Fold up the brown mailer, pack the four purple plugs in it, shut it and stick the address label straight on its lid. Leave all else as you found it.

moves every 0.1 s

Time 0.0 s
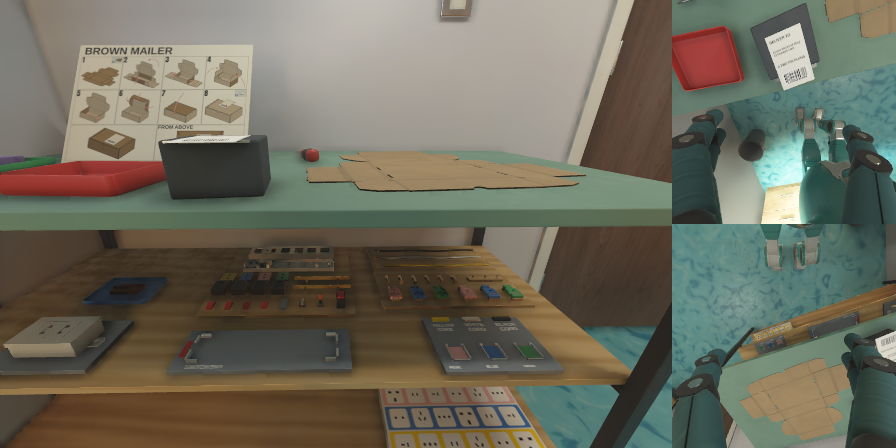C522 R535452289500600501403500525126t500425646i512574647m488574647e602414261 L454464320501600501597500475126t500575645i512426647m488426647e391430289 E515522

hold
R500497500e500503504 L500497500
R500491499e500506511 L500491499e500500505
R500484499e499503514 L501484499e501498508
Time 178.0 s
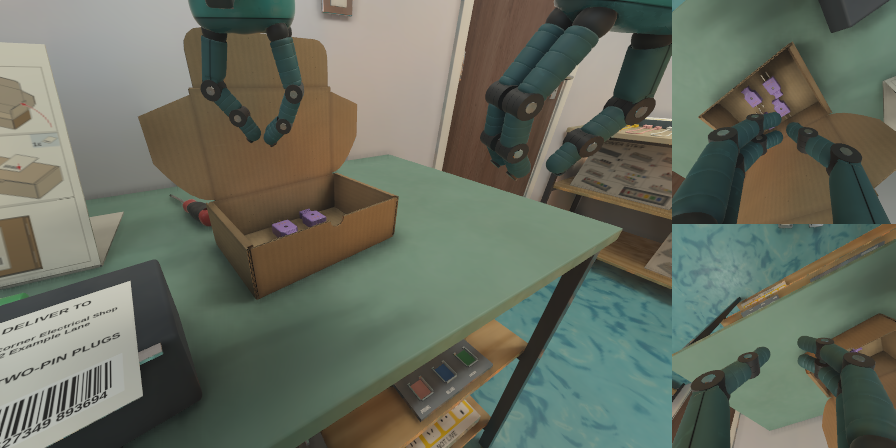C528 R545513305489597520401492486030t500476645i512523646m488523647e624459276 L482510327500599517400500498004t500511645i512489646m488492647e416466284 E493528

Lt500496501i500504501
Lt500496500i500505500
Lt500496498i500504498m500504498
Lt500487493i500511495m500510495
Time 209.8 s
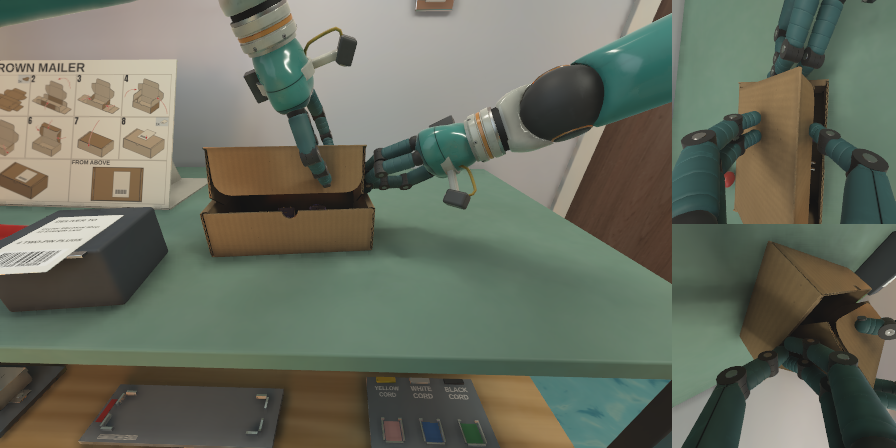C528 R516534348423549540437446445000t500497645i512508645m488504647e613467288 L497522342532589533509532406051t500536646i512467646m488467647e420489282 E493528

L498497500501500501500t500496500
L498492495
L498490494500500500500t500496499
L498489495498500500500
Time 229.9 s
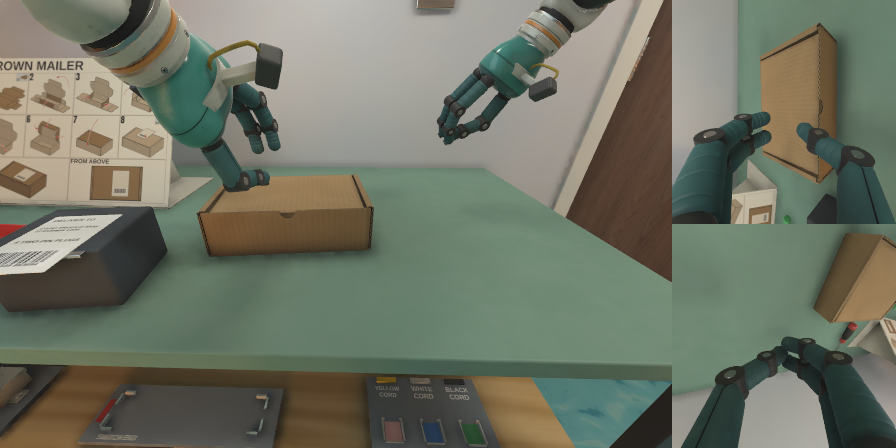C528 R552519369452584525415462464000t500496645i512505646m488504647e596433291 L478519329524564573499575434026t500522645i512478646m488479646e394494264 E493528

R527495518493501491500e491515510 L478504493519501503500t500494498i500505499m500504499e478512472
R525494517494502491500e490516510 L478503493519500503500t500503501i500500501m500498501e480510469
R515496511496501495500 L478503493519500503500
L479507493517501503500
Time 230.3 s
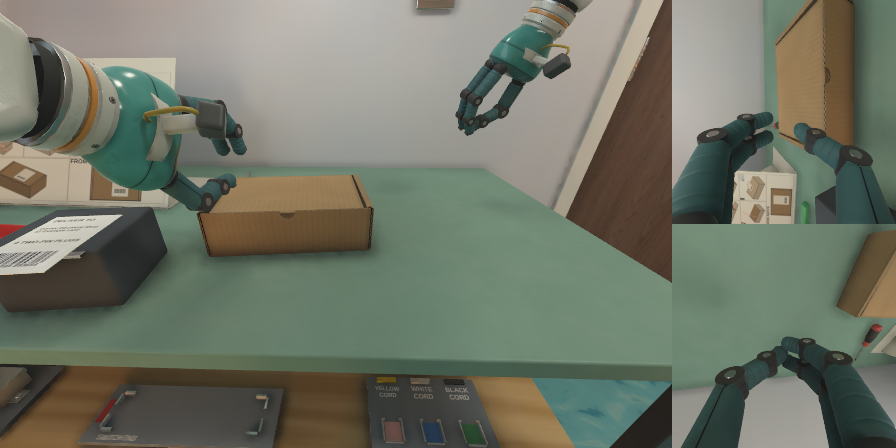C528 R562517375462591518410469468000t500496645i512505646m488504647e592439295 L468520326522542588495590458023t500521645i512480647m488480647e385499251 E493528

L487503496511501502500i500499500m500499500
L496501498504500501500
L500500500
hold
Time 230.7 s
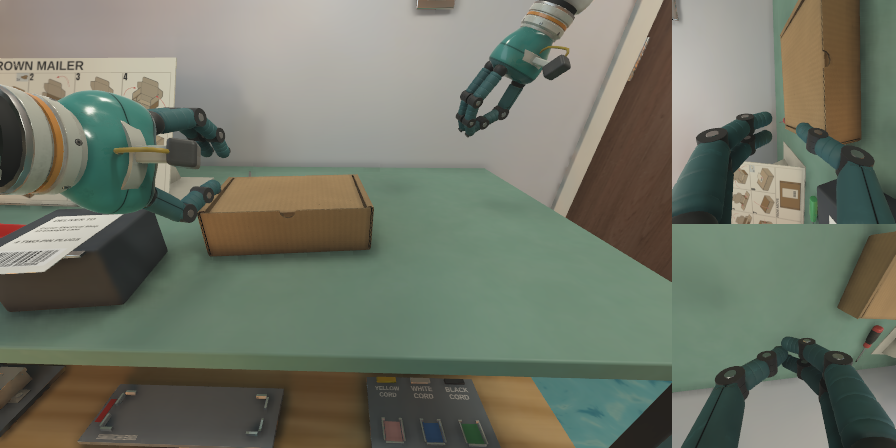C528 R562517375462591517410469468000t500496645i512505646m488504647e592439295 L465521325522534591492594467026t500522645i512479647m488479647e383501245 E493528

R500500500
hold
R500499500
R500499500
R500499500
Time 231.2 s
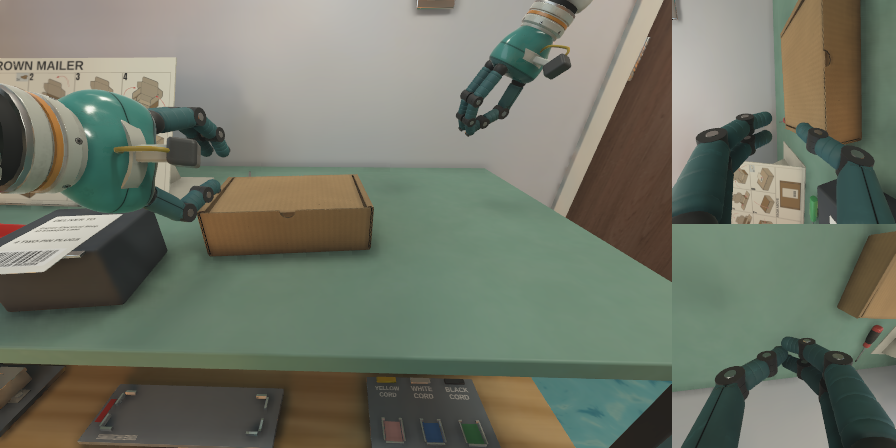C528 R562517375462591517410469468000t500496645i512505646m488504647e592439295 L465521325521534592492594467026t500522645i512479647m488479647e383501245 E493528

hold
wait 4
B499500502
B495500512
B489500528
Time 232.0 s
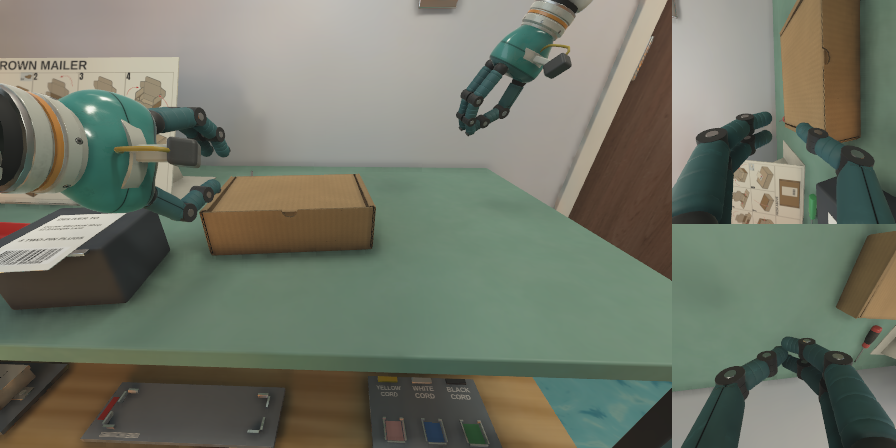C528 R562517375462591517410469468000t500496645i512505646m488504647e592439294 L465521325521534591492594467026t500522645i512479647m488479647e383501245 E493528

B482500544
B477500556
B474500564
B474500565
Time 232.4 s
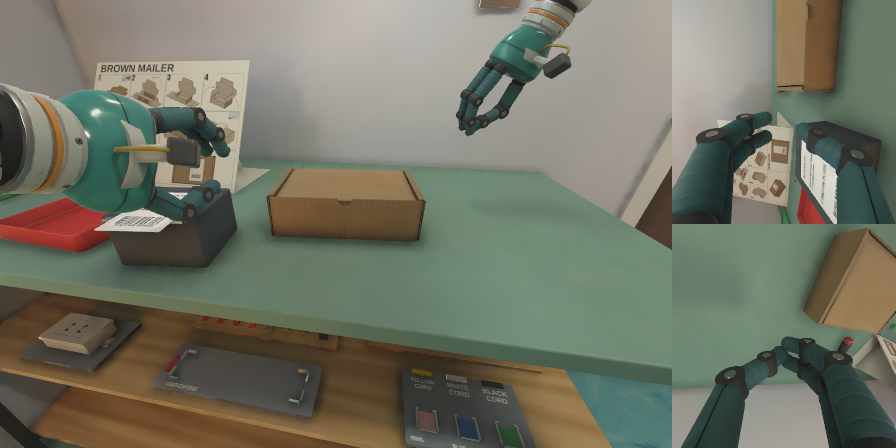C528 R562517375462591517410469468000t500496645i512505646m488504647e592439295 L465521325521534591492594467026t500522645i512479647m488479647e383501245 E493528

B476500561
B480500552
B485500538
R500501501 B491500521
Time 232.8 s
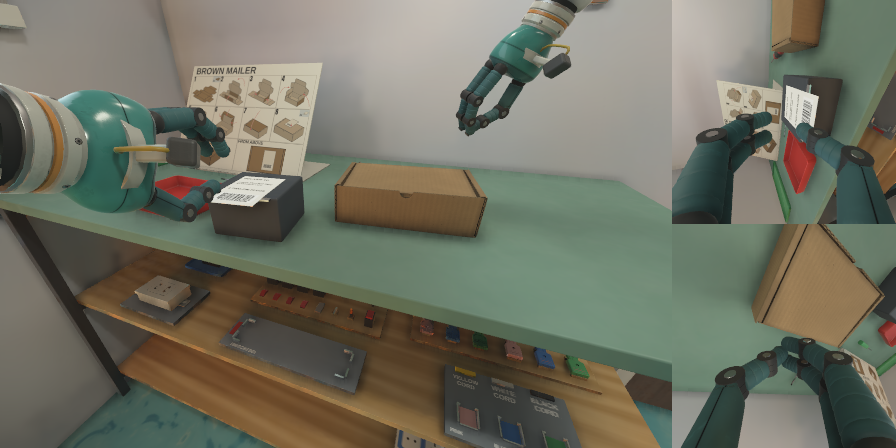C528 R562517375462591517410469468000t500496645i512505646m488504647e592439295 L465521325522534592493594467026t500522645i512479647m488479647e383501246 E493528

hold
hold
hold
hold
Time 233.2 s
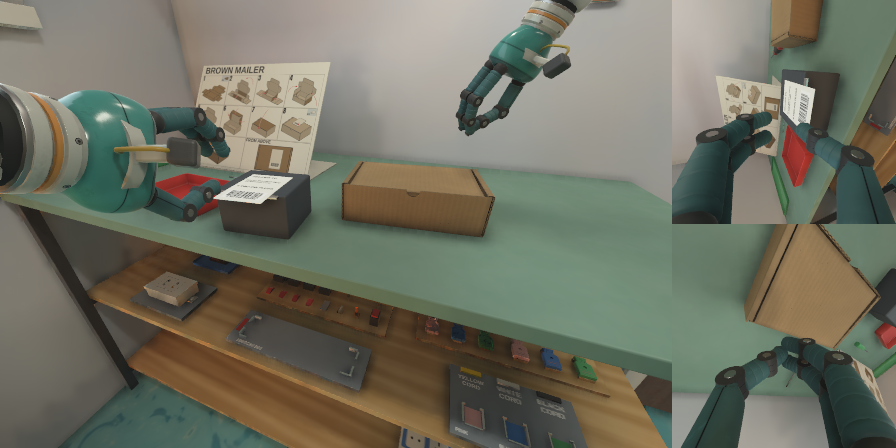C528 R562517375462591517410469468000t500496645i512505646m488504647e592439295 L465521325521534591492594467026t500522645i512479647m488479647e383501245 E493528

hold
hold
hold
hold
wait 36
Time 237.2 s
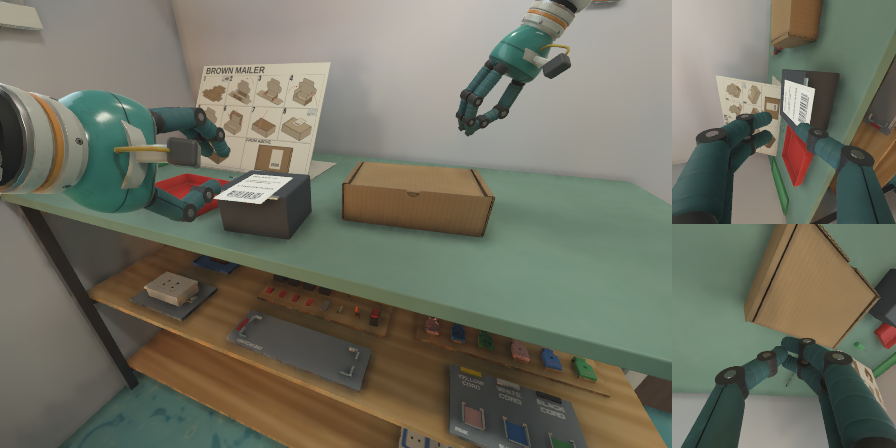C528 R562517375462591517410469468000t500496645i512505646m488504647e592439295 L465521325521534592492594467026t500522645i512479647m488479647e383501245 E493528

L501511503502500499500t500497500i500503500m500503500
L502523506505501499500t500498499i500502499m500502499
L503526507505501499500t500497500i500503500m500502500
L503522508505501499500t500498500i500502500m500501500
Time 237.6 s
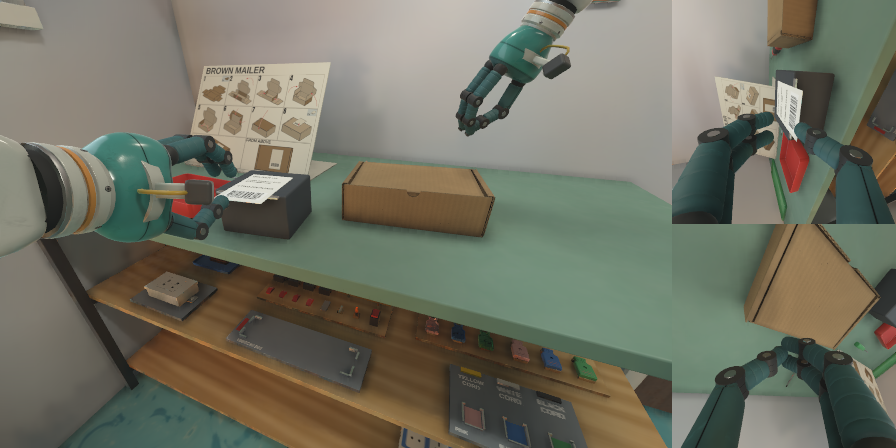C528 R562517375462591517410469468000t500496645i512505646m488504647e592439295 L466528328523529593493596471021t500520645i512481646m488481646e385508242 E493528

L503518510504501499500i500502500m500502500
L504513512503501499500t500499500m500501500e507508502
L504507514t500499500m500501500
L504503514501500500500
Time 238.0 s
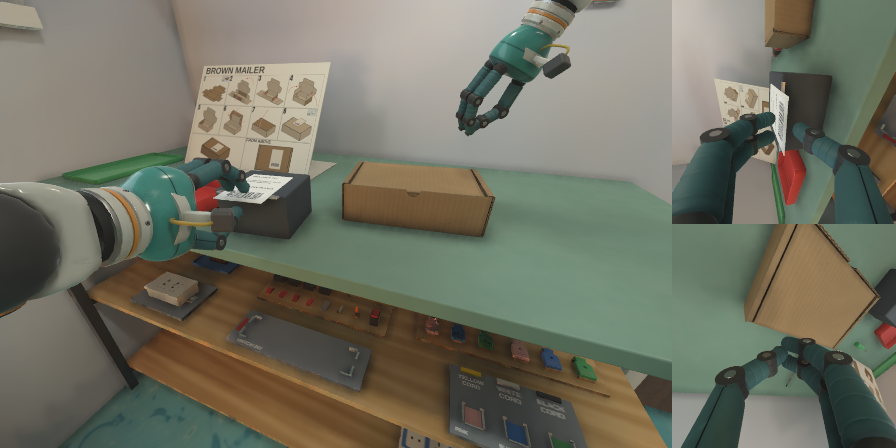C528 R562517375462591517410469468000t500496645i512505646m488504647e592439295 L467534333524525594494597476018t500518645i512483646m488482646e388512243 E493528

L502501508t500499500i500501500m500501500
L501500502t500499500
L500500500t500498500i500502500m500502500
Li500501500m500501500
Lt500498500i500503500m500502500
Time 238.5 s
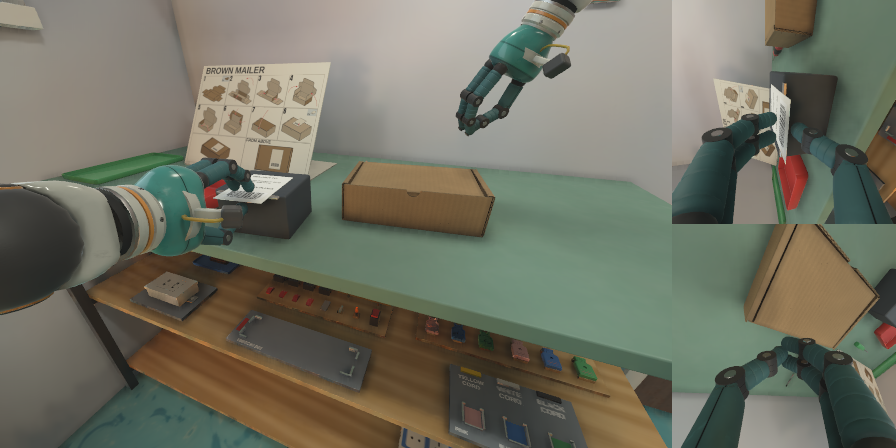C528 R562517375462591517410469468000t500496645i512505646m488504647e592439295 L468534335524524594494597477015t500516645i512484646m488484646e390513244 E493528

Lt500496500i500504500m500504500
Lt500496500i500504500
Lt500496500i500505500m500504500
Lt500496500i500505500m500504500
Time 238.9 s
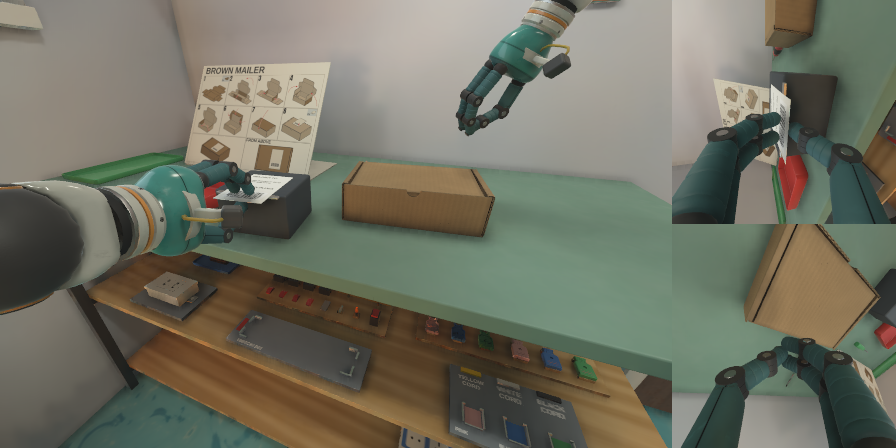C528 R562517375462591517410469468000t500496645i512505646m488504647e592439295 L468534335524524594494597477006t500512645i512489646m488488646e390513244 E493528

Lt500496500i500505500m500504500
Lt500496500i500505500m500504500
Lt500496500i500505500m500504500
Lt500496500i500501500m500504500
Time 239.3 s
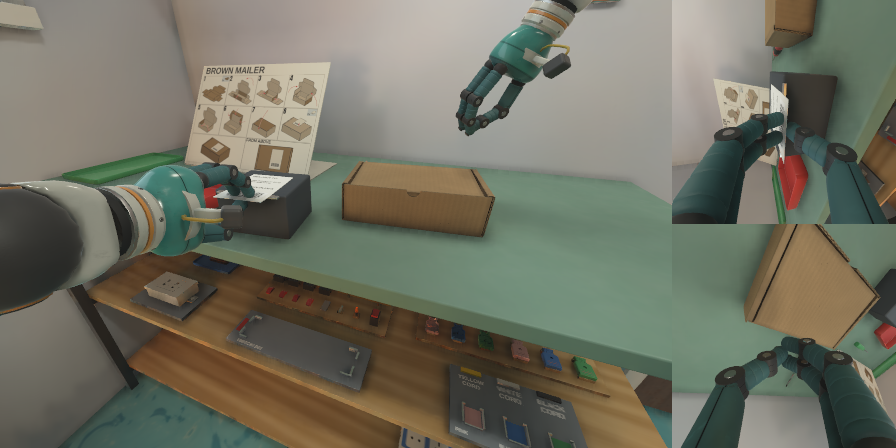C528 R562517375462591517410469468000t500496645i512505646m488504647e592439295 L468534335524524594494597477000t500509646i512492647m488492647e389513244 E493528

Lt500499500i500502499m500501500
Lt500498499i500503498m500501499
hold
hold
Li500502499
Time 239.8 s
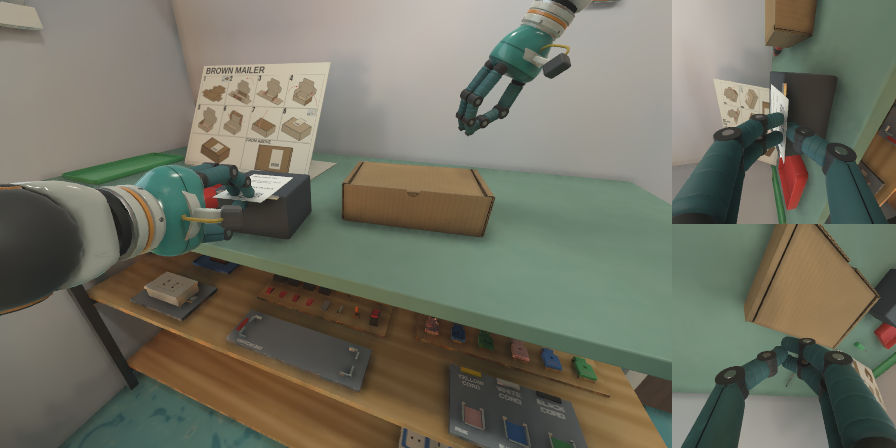C528 R562517375462591517410469468000t500496645i512505646m488504647e592439295 L468534335524524594494597477000t500508646i512492647m488492646e390513244 E493528

hold
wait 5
L499492499
L499483497
L498477494501500500500i500503500
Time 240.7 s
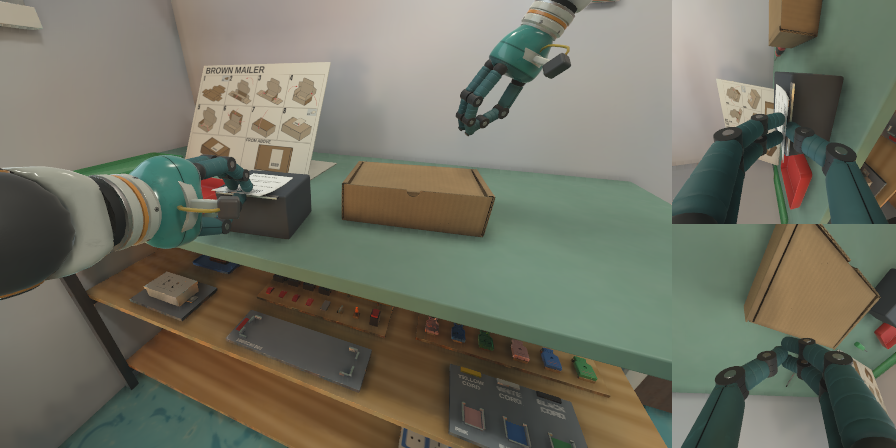C528 R562517375462591517410469468000t500496645i512505646m488504647e592439295 L468531335524524594494597476000t500508646i512493646m488492646e389511244 E493528

L498474493502500500500i500502500e493487502
L502473495m500501500e495487506
L508475497501500499500e501492510
L517481502e510499516
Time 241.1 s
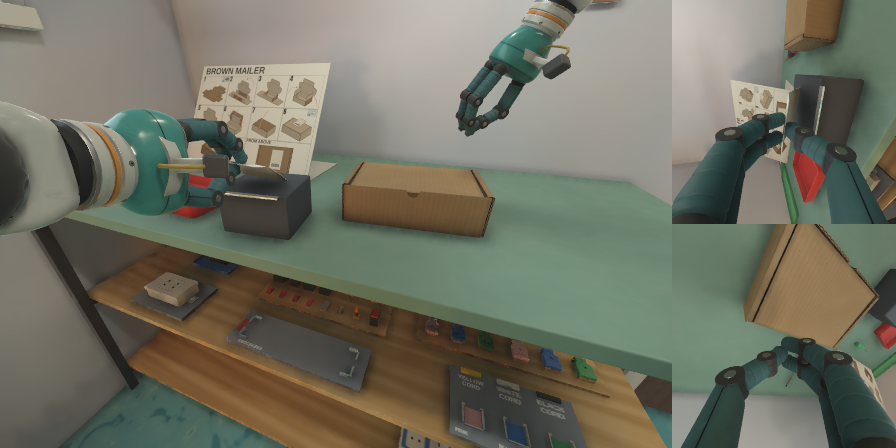C528 R562517375462591517410469468000t500496645i512505646m488504647e592439295 L469520332524522595495598479000t500508646i512494647m488492646e387507246 E493528

L527485507501500500500e520504523
L535489510e530507527
L540494512499500501500e535508529
L542495513e538507529
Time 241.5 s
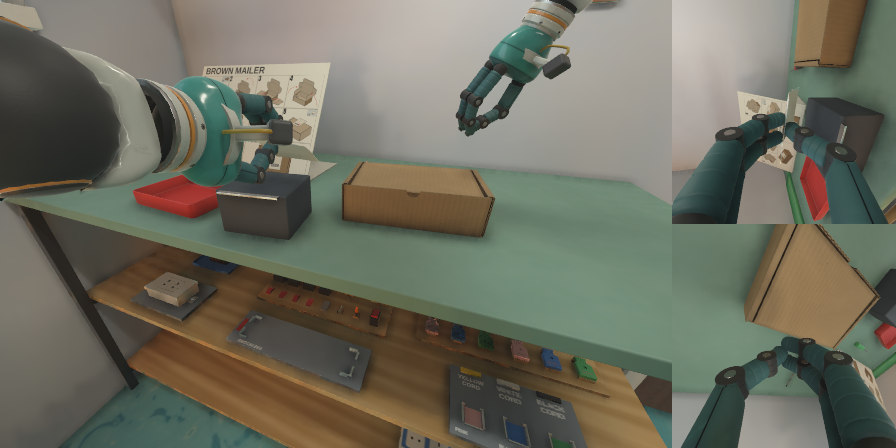C528 R562517375462591517410469468000t500496645i512505646m488504647e592439295 L483515336524522595494598479000t500508646i512494647m488492646e399509258 E493528

L542495513499500500500e539505526
L541495514e539503523
L542496513499501500500e540501521
L542500513e540500518
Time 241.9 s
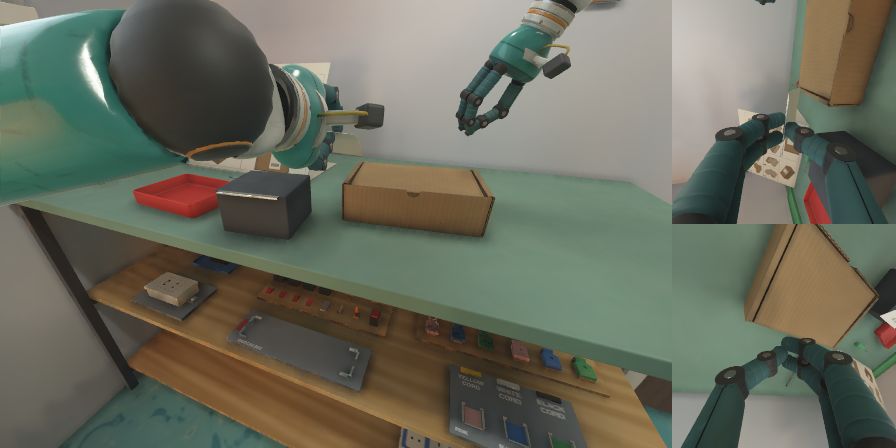C528 R562517375462591517410469468000t500496645i512505646m488504647e592439295 L502513343524523594494597477000t500508646i512494647m488492646e416511269 E493528

L542501513e541499516
L541502513499500501500
L541504513
L541504513
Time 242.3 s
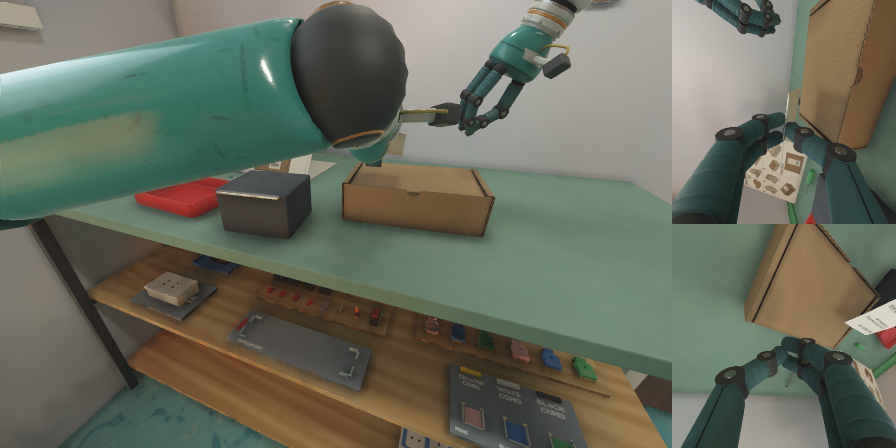C528 R562517375462591517410469468000t500496645i512505646m488504647e592439295 L520514349524525594494597476000t500508646i512494647m488492646e435510275 E493528

L541505513499501500500e540494507
L541505513e541490506
L539504512e539491503
L524503507
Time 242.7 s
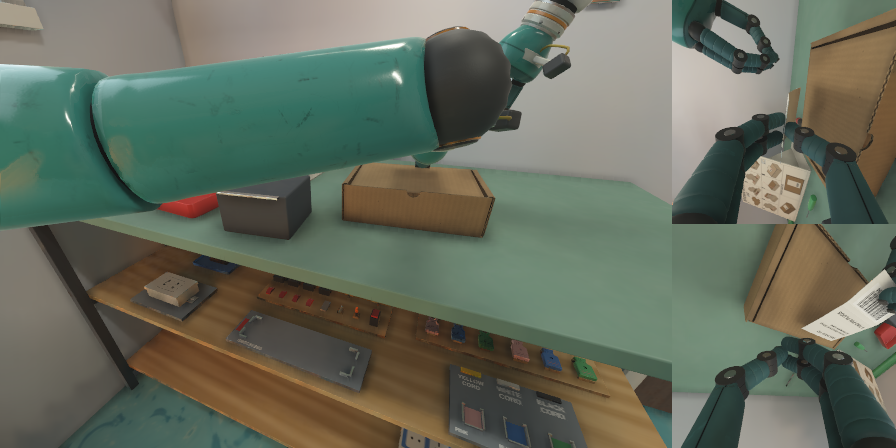C528 R562517375462591517410469468000t500496645i512505646m488504647e592439295 L538516355524526594493597475000t500508646i512494647m488492646e453507277 E493528

hold
hold
hold
L500500500
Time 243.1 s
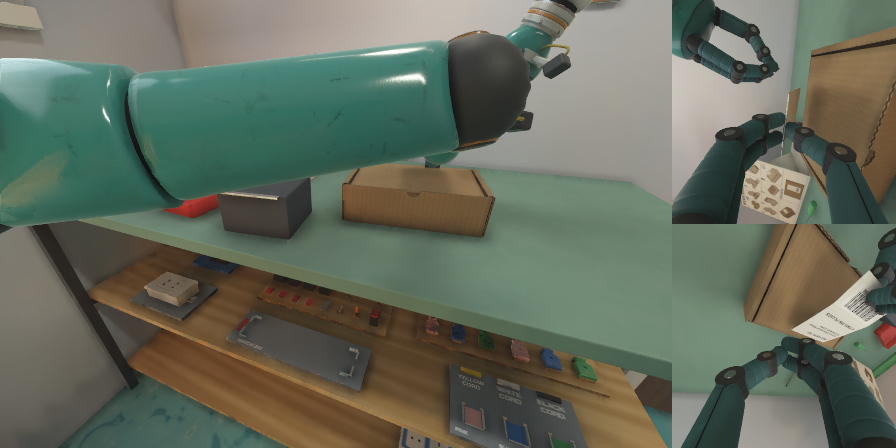C528 R562517375462591517410469468000t500496645i512505646m488504647e592439295 L540516356525526593493597475000t500508646i512494647m488492646e455507277 E493528

hold
hold
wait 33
R493504500 L499505500497500501500
R485509501e498507503 L499509501493500502500
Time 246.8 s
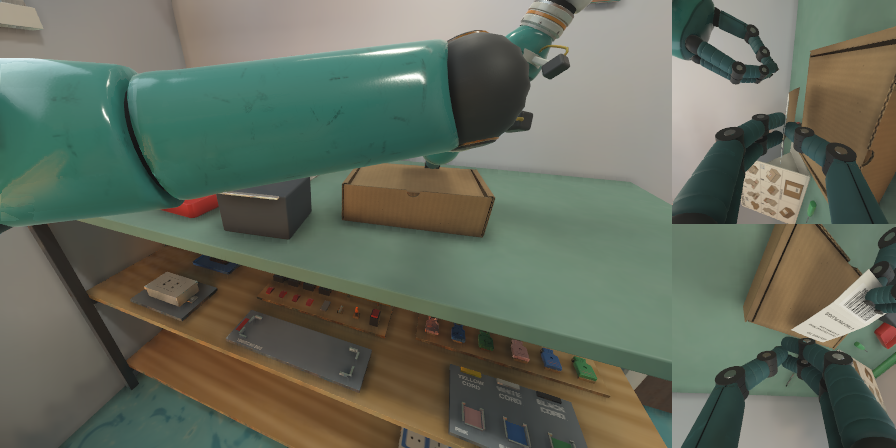C528 R561518375462591518410469468000t500496645i512505646m488504647e591439295 L539517356525527593493596474000t500508646i512494647m488492646e455507277 E493528

R482512501e499509502 L499511501492500502500
R484511501500501500500e498508503 L500511501493500502500
R483511501e497508503 L500511501493500502500
R483511501e496509504 L499510501493501502500
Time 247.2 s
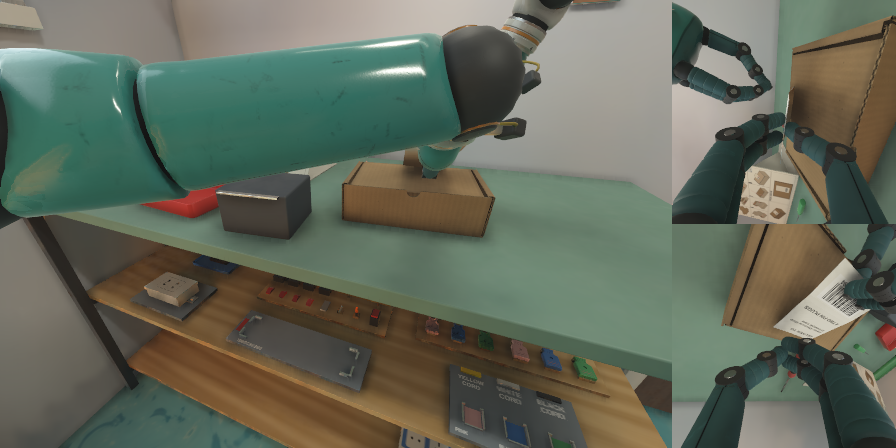C528 R554522376462591518410469469000t500496645i512505646m488504647e590443297 L539522356524537590491593464000t500508646i512494647m488492646e456506278 E493528

R485513500e498511503 L499510501493501502500
R487511501501501500500e499508502 L499507501494500502500
R492514500e498509503 L500506500496500501500
R495516499e497509504 L500505500
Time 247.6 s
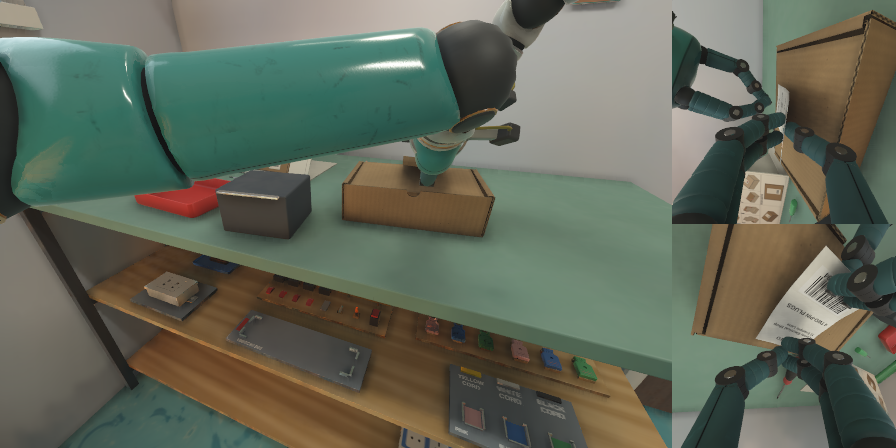C528 R548529376463591518410469470000t500496645i512505646m488504647e589448298 L539526356523547585488589455000t500508646i512494647m488492646e457505278 E493528

R497512501500500500500e498508502
R499515499
R500510500
R500508500 Lt500499499m500502499
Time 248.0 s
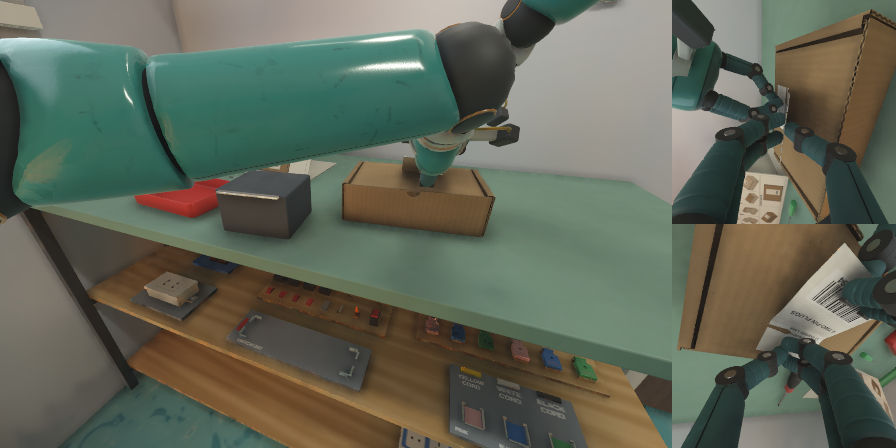C528 R547533376463591518410469470000t500496645i512505646m488504647e588451299 L539526356523547585488589455000t500508646i512494647m488492646e457505278 E493528

Rt500506497i500495498m500494497 Lt500499500i500501500m500501500
R500507500t500510495i500491496m500491495 Lt500501500i500499500m500499500
Rt500511494i500490496m500490495 Lt500502500i500497500m500497500
Rt500510495i500491497m500491496 Lt500503500i500496500m500496500
